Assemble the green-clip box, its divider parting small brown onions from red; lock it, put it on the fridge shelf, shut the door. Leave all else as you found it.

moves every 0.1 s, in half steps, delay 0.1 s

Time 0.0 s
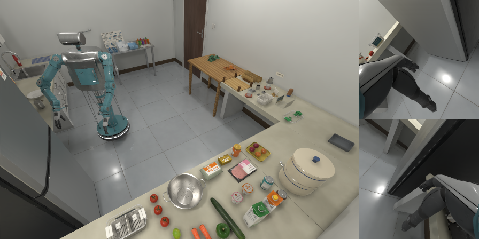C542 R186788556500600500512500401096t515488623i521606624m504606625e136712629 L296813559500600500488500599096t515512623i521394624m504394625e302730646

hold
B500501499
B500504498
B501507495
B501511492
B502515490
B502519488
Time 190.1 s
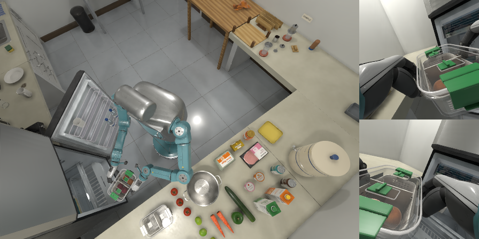C569 R361817249510585448439464430026t514527624i520567625m504569625e370800362 L395817236450585482530536588030t515476625i521431626m504431625e499767257

B500500433
Li500500499 B500500429
Lt501500500 B500500430
B500500434
B500500440
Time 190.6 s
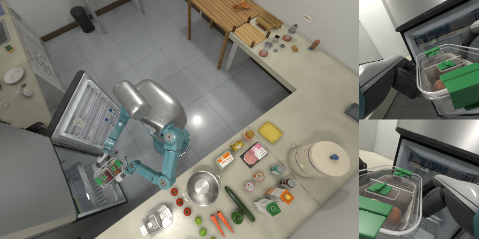C569 R334817275496585447423464447027t514527624i520567625m504569625e371800382 L363817254447585495552536578030t515476624i521432625m504431625e470767248

Lt500496500i500502500m500502500 B500500450
Lt501491498i500506499m500504499 B500500463
Lt501487497i500508498m500505498 B500500477
Lt501491498i500505499m500502499
Lt500498500i501500500m500499500
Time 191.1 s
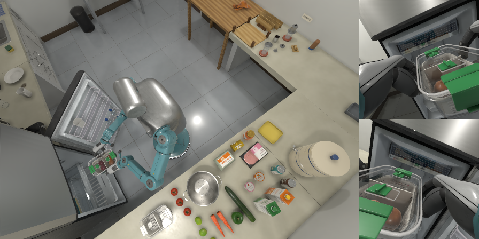C569 R321817294488585448416464459027t514526624i520567625m504569625e375800395 L348817268447585503562536569015t516466622i520437624m504435624e449767247

Lt499511503i501491503m500496502
Li501490502
Li501491502m500497501
Lt500505501
Lt500503500
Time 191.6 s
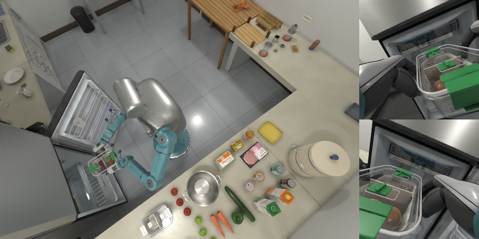C569 R322817293488585448416464459028t514526624i520568625m504569625e375800395 L348817268447585503562536569030t515474625i521429626m504431626e449767247

Lt500503500
Li501498500
Lt501502500
Li501499499
R502502496e507506495 L500500504e507520507
R502514496e517520488 L498512504i501500500e522560518
R504530498e524540484 L498530504e529594529
R504544496e526550483 L498544504t502500500i501500500e528608535
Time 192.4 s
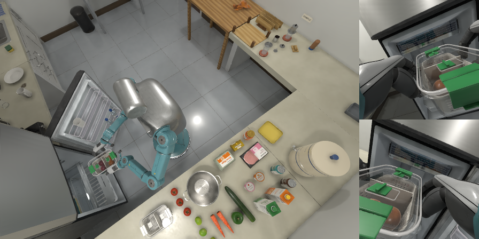C569 R322818293488585448416464459028t514526624i520568625m504569625e377801394 L348819268447585503562536569032t514477624i521429625m504430626e452772248

R502554496e526552483 L498552504e526610541
R502550496500500500500e522550484 L500548504e520598538
R504542496e516548486 L500542504500502500500i501500500e513584530
R502536496e513548487 L498534504e509576525
R502538498e513548487 L498536504t501499500e507576527
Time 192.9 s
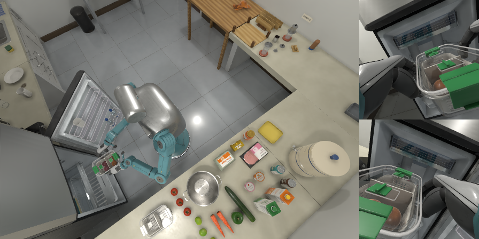C569 R322832293489585449416464459028t514526624i520568625m504569625e382815391 L348832268448585503563536569032t515477624i521430625m504430626e458798257

R502540498e513548489 L498538504e507576531
R502538496e513546487 L498536504e507574533
R502536496e515546488 L500536504e508574539
R504534496e516544486 L500532504e507576545
R504524498e516544486 L498522504498500502500e503574547
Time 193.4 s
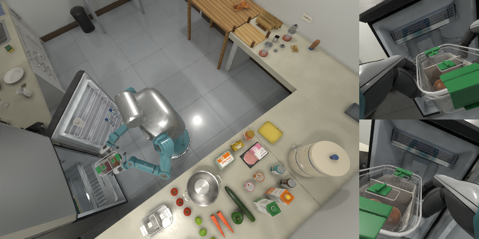C569 R322843293489585449416464460028t514526624i520568625m504569625e386827388 L348844268448586504563535569031t515476624i521430625m504430626e460818265

R502508496e514532483 L498508504498500504500i500500501e501558548
Re511512487 L500496504e500532538
Lt501499501
hold
hold
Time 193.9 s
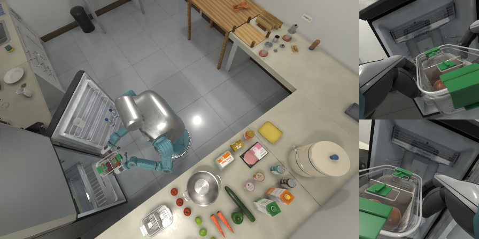C569 R322846293488585448416464460028t514526624i520568625m504569625e388833385 L348846268447585503562537569031t515476624i521430626m504430626e461829274

hold
L498498504t501499499i501501499
R502510498e483510512 L498508504e497518524
R502526498e463526524 L498524504500500500500e498540542
R502542498e455540527 L498540504e497556550
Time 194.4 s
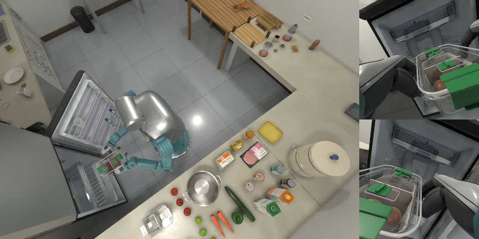C569 R322848293488585448416464459028t514526624i520568625m504569625e387834387 L348848268447585503562536569030t515475624i521432625m504430626e461830276

R502550496e455544525 L498548502i501499500e497560548
R502554496500498500500e457544524 L500552502500502500500e497558546
R502546496e462542518 L500544504e496554538
R502542496e464540514 L498540504e495550532
R504538496e466540513 L498538504e495548528
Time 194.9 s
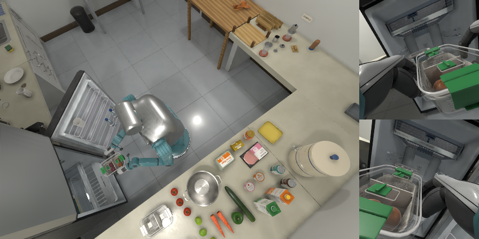C569 R322862293489585449416464459028t514526624i520568625m504569625e376845393 L348862268448585504563535569030t515475624i521431625m504430626e460845287

R502536498500500500500e467540511 L498536504e493546523
R502534496e475542505 L500534504i501499501e493546523
R502536496e486544501 L500534504e493546527
R502536496e494546499 L498534502e493544531
R502530496e496544498 L498530502498500502500e490542533
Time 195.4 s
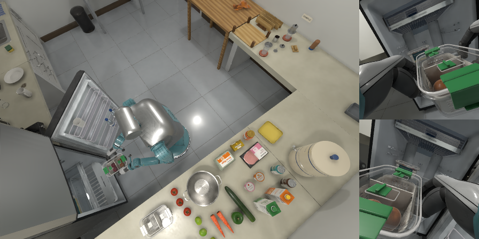C569 R322873293489585449416465459028t514526624i520568625m504569625e370856396 L348873268448585504563535569030t515475624i521430626m504430626e459857294

R502516496498500502500e494540495 L498516504t501501501e489538531
Re496522498 L498500504e489520527
R502494498 Le494504515
L500492504i500500499
Lt501500500
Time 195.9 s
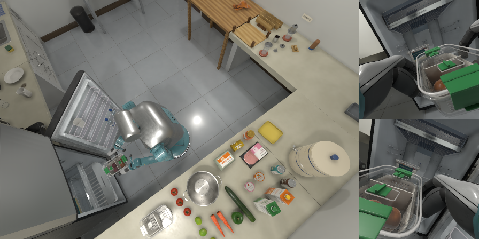C569 R322875293488585448416463460028t514526624i520568625m504569625e369864396 L348876268447585503562536569030t515476625i521431626m504430626e457865301

hold
Lt500500499
B503503497
Li501498500 B509511489
Lt501501500 B518522479
Li501498501 B527532470
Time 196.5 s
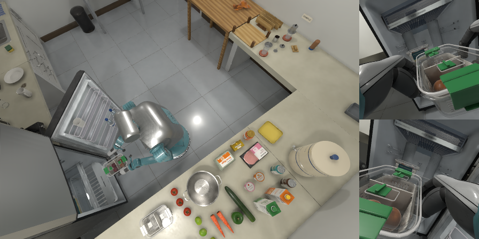C569 R320876293488585448415464461028t514526624i520568625m504569625e369863395 L347876267448585503563536568030t515475624i521431625m504430626e456864298

R503500494 B534539463
B538543458
B539545456
B538544457
B535540461
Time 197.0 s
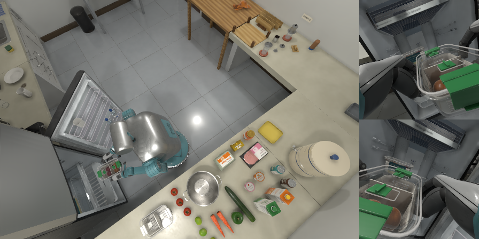C569 R309876284480585450411464473028t514526624i520568625m504569625e371863378 L331876254449585511572536559031t515476624i521430626m504430626e443864270

Li501500500 B530534466
B522526474
B513516484
B506506494
B509503497
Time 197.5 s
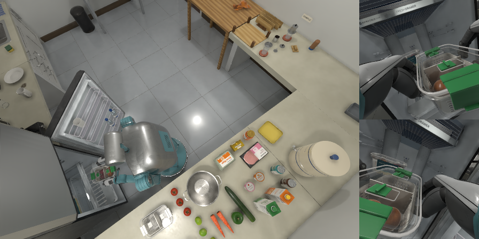C569 R298876278475585453408464484028t514526624i520568625m504569625e371863365 L317877246450585517579536550030t515476624i521430626m504430626e430864249

Lt501501501 B520507493
B534514486
B545519482
B552522479
B554522479
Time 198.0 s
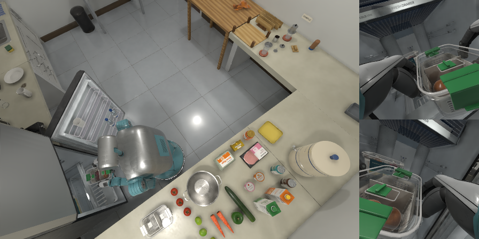C569 R286876274473585454408464487028t514526624i520568625m504569625e362863357 L304876241451585518581536547031t515476625i521431626m504430626e417864240

B552521480
Lt501500500 B546519482
B535515485
B522509491
B509503496
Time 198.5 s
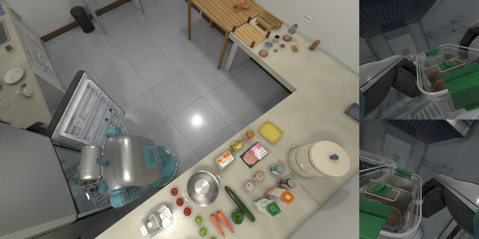C569 R262876265470585456407464494028t514526624i520568625m504569625e345863343 L277877232453585522584536541031t515476625i521431626m504430626e391864222

Lt501500500
Lt501500499i501500499
hold
hold
hold
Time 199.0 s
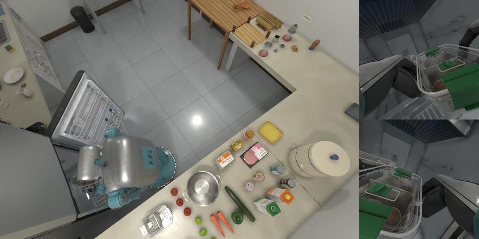C569 R261876265469585456407464495028t514526624i520568625m504569625e343863343 L275876232453585522584536540030t515475624i521431625m504430626e389864221

Li500499501
Lt500501500
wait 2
R470504499500498500500 L469502507t501500501e468502482
R438510501502496498500 L437510509500500500500e431502467
R407518502502496496500 L410516513500498498500e402498457
R395518503500496496500 L398516513502498496500i501499500e386488456
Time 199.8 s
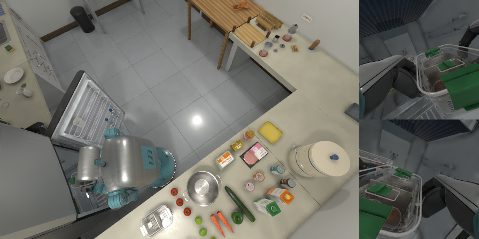C569 R252878266471585457407465493028t514526624i520568625m504569625e338862343 L267879232453585522584536541031t515476625i521431625m504430626e382865218

R391518503500496496500 L392514511502498496500e382476455
R396516499 L397512507e386466458
R406510492500498498500 L407508500500498500500i502499500e400462461
R417506485 L416504493e411460468
R427502482 L425500488500500500500e425462484
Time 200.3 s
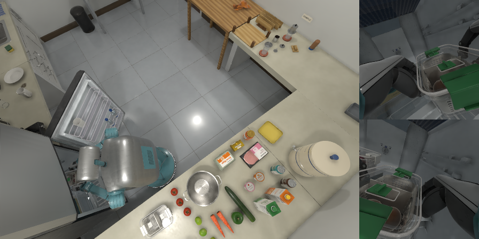C569 R226883266475587457406468491028t514526624i520568625m504569625e317855339 L241883233455587522584533544030t515476625i521431625m504430626e354858207

R434500479 L431498485e438464497
R436498477 L435496483
R438500475 L437496483i500500501
R444500478 L441498486
R452502481 L449500489
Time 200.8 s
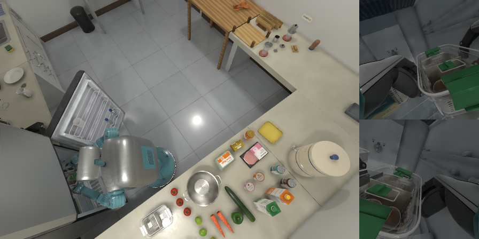C569 R208885262475586456406468491028t514526624i520568625m504569625e303847330 L224885228456587522584532544031t515476625i522430626m504430626e338849206

R465504484 L462504494
R477508488 L476508497t501500500e474476503
R489512493 L488512501t501500499i500500499e484484498
R497514494 L494512501e490490499
R500516496 L498512504e494494501
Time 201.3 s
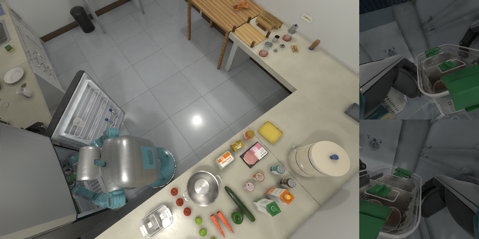C569 R202888260475586456406468491028t514526624i520568625m504569625e296839322 L218888226456587522584532544030t515476624i521431626m504430626e329842208

R500512496 L498510504e496494502
R500506496 Li501498500
L500500504
hold
hold
Lt501501501
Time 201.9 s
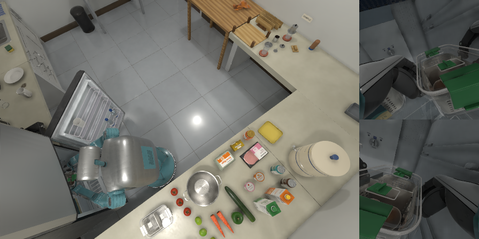C569 R202890260475586456406468491028t514526624i520568625m504569625e296839320 L217890226455587522584533544030t515475624i521430625m504430626e328841208

R500502498i501500500 L500500502t501503501i501497501m500498500
R498504502t501498500i501501500m500501500 L500502498t501504501
R497506506t501497500i501502500m500502500 L501504494
R497508508t500497500i500503500 L501504492i500498500
R505506511 L505506490t500501500
R521504512 L507506491t499499500i499501500
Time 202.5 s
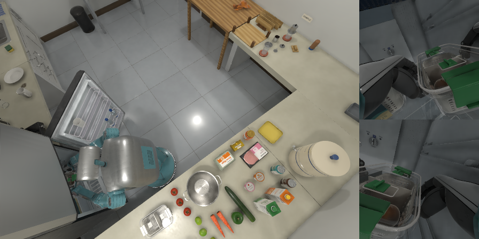C569 R201891261475586456406468491033t515523624i521571625m504571625e296838320 L218891226455587522584533543036t516479625i522427626m504429626e329842208

R541502516 L519506494
R558498520 L536506500
R572494524 L553502508
R581492529 L565498515
R589488532e571542566 L574494522
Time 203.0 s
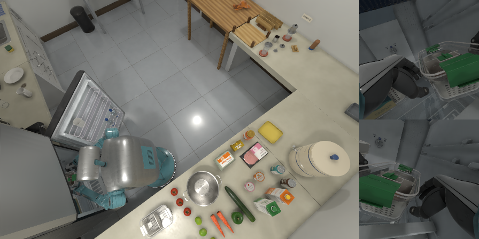C569 R215891266475587457406468491033t515523624i521572625m504571625e307850331 L226891226455587521584533543035t515478625i521428626m504429626e335847204

R597486534 L580492525
R601486537500498500500 L584490525e569532479
R600488543 L584490525
R597490549 L572490520
R595494552 L551492515
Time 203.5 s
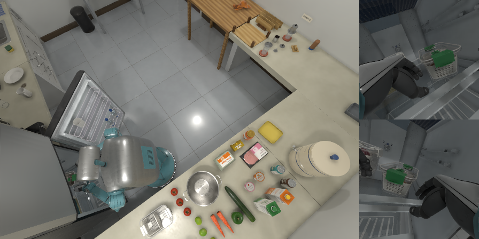C569 R241888276475586457406468491033t515523624i521572625m504571625e327859348 L247889233455587522584533543035t515478625i521429626m504429626e354857199

R595496554 L529496509
R595496554
R595496556e586478565 L502500500
R593496556e586470565
R591498554e588464558
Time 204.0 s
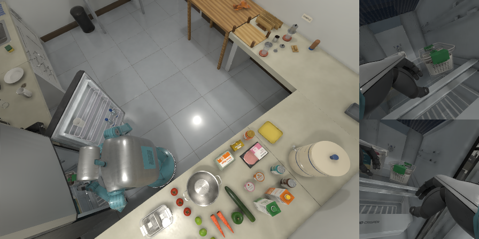C569 R266887291475586457406468490033t515523624i521572625m504571625e351857365 L253888234455587522584533543035t515478625i521429626m504429626e360859199

R587498551e587458549
R574498544 L500498500
R553498530
R530500517
hold
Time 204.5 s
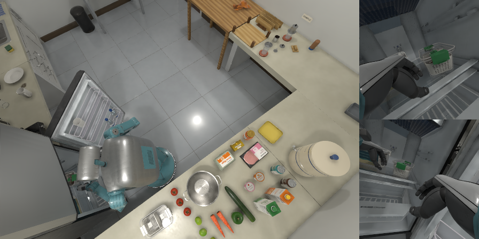C569 R285886302475586456406468490033t515523624i521572625m504571625e371848376 L253888234455587522584533543035t515478625i521429626m504429626e360859199

hold
hold
B499499500
B496495501
B491489502
B487483504
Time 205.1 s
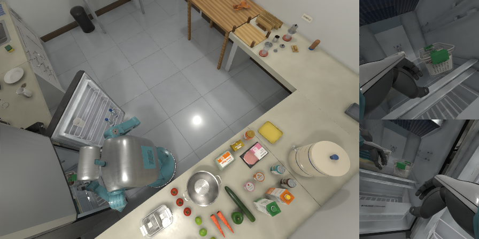C569 R286886303475586456406468490033t515523624i521572625m504571625e373847378 L253888235455587522584533543035t515478625i521429626m504429626e360859200

B483478505
B479473506
B474468507
B471464508
B468460509
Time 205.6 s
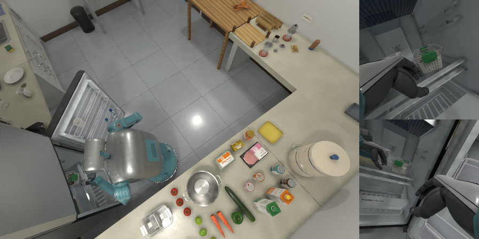C569 R292886316476586456406468488033t515523624i521572625m504571625e378847392 L261888247455587521583533545035t515478625i521429626m504429626e368859214

B465456509
B463452510
B461449511
B459447511
B458446512
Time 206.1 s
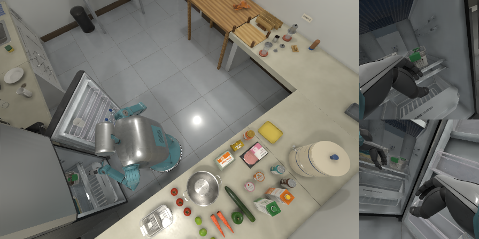C569 R303886341478586455407468485033t515523624i521572625m504571625e386847420 L275888271454587519581533548035t515478625i521429626m504429626e383859242

B457445512
B456444512
B456444512
B457445512
B458446512
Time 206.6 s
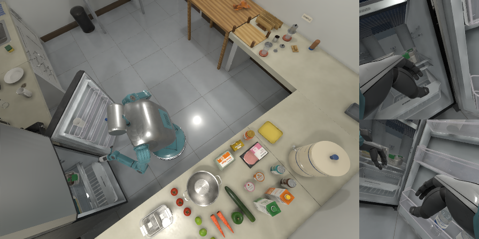C569 R316886372480586454407468480033t515523624i521572625m504571625e395847455 L290888301453587517579533552035t515478625i521429626m504429626e400859277

B459448511
B461450511
B463453510
B466456509
B469460509
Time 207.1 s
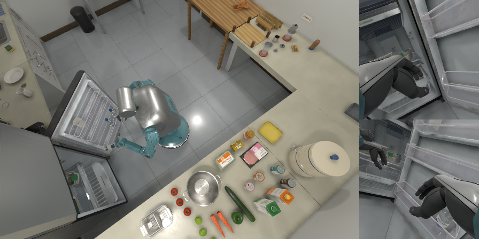C569 R326886402482586453408468477033t515523624i521572625m504571625e401847488 L304888329452587515577533555035t515478625i521429626m504429626e415859310

R500500500 B472464508
B475469507
B479473506
B483478505
B487484503
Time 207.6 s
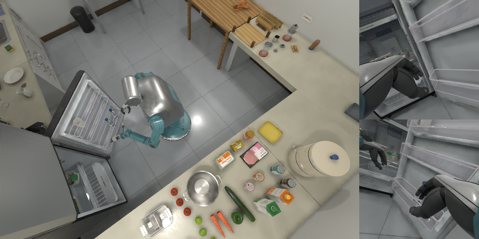C569 R332886422483586453409468474033t515523624i521572625m504571625e405846510 L312888348452587514575533557035t515478625i521429626m504429626e423859332

B491490502
hold
hold
hold
hold
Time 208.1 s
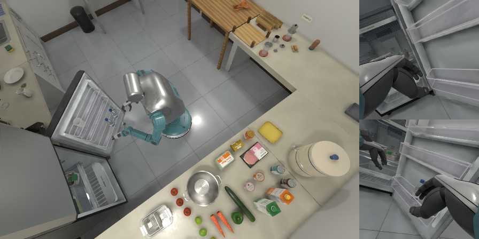C569 R334886427483586453409468473033t515523624i521572625m504571625e406846516 L314888353452587513575533558035t515478625i521429626m504429626e426859338

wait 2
Rt501500500i500501501
Rt520509500i501516501m500508503
Rt544529490i502537496m500533504
Rt551549474i504558481m500557495
Rt532562459i505553474m500568478
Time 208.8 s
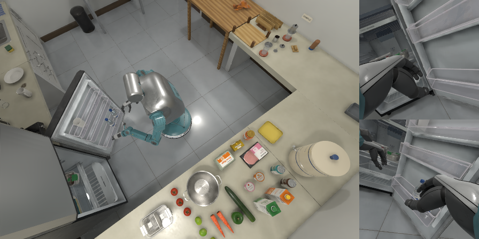C569 R334886427483586453409468473041t545537622i522596625m504590630e406847516 L314888353452587513575533558035t515478625i521429626m504429626e426859338

Rt498559456i503531481m500550474
Rt487537472i502512490
Rt489516488i501505496m500504496
Rt496504498i499492505m500493506
Rt502499501i498468512m501473515
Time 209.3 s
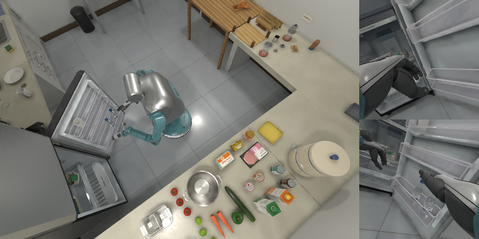C569 R334886427483586453409468473028t559602575i527640601m504649606e406847516 L314888353452587513575533558035t515478625i521429626m504429626e426859338

Rt504495503i497449507m501451511
Rt505495504i498455498m501448502
Rt503496503i499472491m500462492
Rt502498501
Rt502498501m500493496
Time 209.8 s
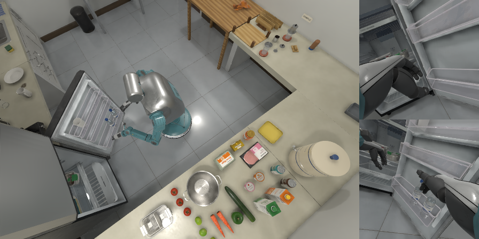C569 R334886427483586453409468473000t563598579i523583606m505588614e406846516 L314888353452587513575533558035t515478625i521429626m504429626e426859338

hold
R497500506498502498500 L504500498t500495500i500506500m500505500
R486502521490504495500 L518502498496498502500t500490500i500512500m500510500
R474506537483508490500 L537506494492494503500t500497499i500503499m500501499
R462508554477512486500 L561512490487490505500t501489498i500507498m500504499
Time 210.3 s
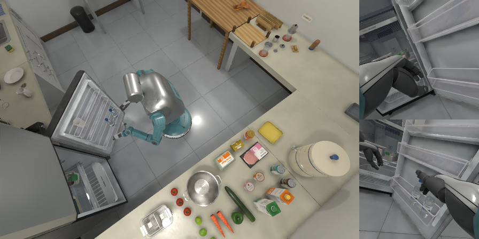C569 R332886429485585449408469476000t565596580i523581605m505584611e406845517 L317889353451586511574534558022t515472625i521436626m504435626e427860338

R455508566472514483500 L580516486483486506500t500498500i500504500m500504500
R452510569470514483500 L594518484479484506500t500498500i500504500m500504500e591512514
R452510569470514483500 L600518482479484506500t499499501i500502501m500505501e593504512
R454510570470516481500 L602520483479484508500t500496499i500504499m500502499e595498514
R452510569470516481500 L602520483477484508500t500501500i500501500m500501500e591494516
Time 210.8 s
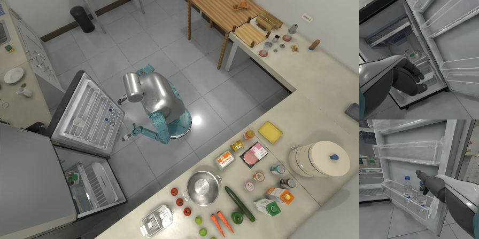C569 R320888446490571430402480495000t565596580i523581605m505584611e400836527 L339892348446584491564548560014t515468624i521440626m504439626e448863341

R450510569472516483500 L602520483477484508500t500498499i500502499m500502499e585488513
R446508569472514483500 L600520482477484508500t501490497i500506498m500504499e577484510
R438504570470514481500 L600520482477484508500t500499500i500499500m500501500e569480509
R426500571472514481500 L603520481477482508500t500495499i500503499m500501500e562478507
R414492567474514483500 L603520481477482508500t499505502i500495501m500498501
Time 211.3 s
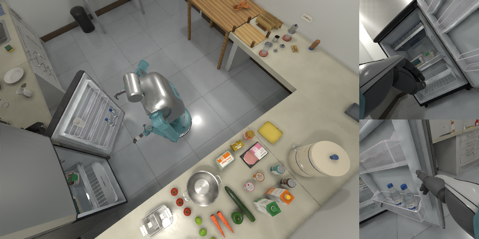C569 R305889464490551414401499511000t565596580i523581605m505584611e386826533 L366897342443575467551564557004t516462623i521444624m504442624e470859344

R407486561477514488500 L600520482477484508500i500497501
R404480554481510490500 L600522482479484506500
R402476548485508490500 L600522482479482506500
R399472544489508491500 L601520480477482508500
R397472539489506493500 L599520480477484508500
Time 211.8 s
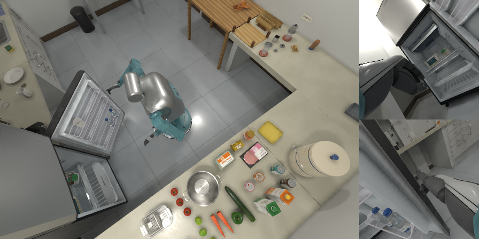C569 R281883479486535408403512519000t565596580i523581605m505584611e365818531 L393902336446563444538578550010t515466624i521441625m504440625e483853346

R398470535491506493500 L592520482479484506500
R405472520491506493500 L580518484483486504500
R425476484492506495500 L560512488487488505500
R451486449 L539508494492492503500
R477492429498502500500 L519504496
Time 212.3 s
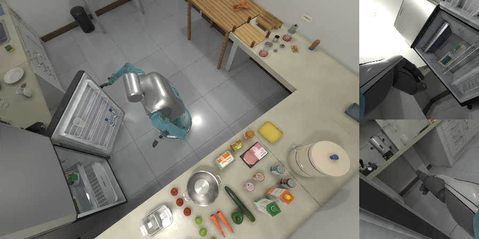C569 R258877481484529405404519522000t565596580i523581605m505584611e350821520 L414906332450550430528587541011t515466624i521441625m504440625e487851349

R496498425
R511500431
R524500442500500500500
R540498466500496500500
R554500484500494500500
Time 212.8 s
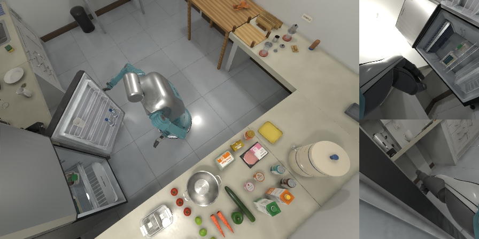C569 R260876464484528405404520522000t565596580i523581605m505584611e350823519 L416906331450549429528587541011t515466624i521441625m504440625e487851350

R568500489500492500500
R580502484500488500500
R593500480500484500500m500498499
R599500476500482500500
R604500471498480500500e541486528
